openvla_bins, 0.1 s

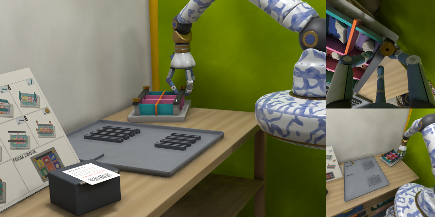R 77 -64 2043, 4 97 23, 99 -1 -13, 40, tips 0 -28 147, 24 14 146, -24 14 147. Base. Camera 1286, -4 -97 -24

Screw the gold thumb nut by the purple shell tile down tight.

128 128 128 128 128 128 68 128 132 128 126 127 128 131 127 128 128 128 128
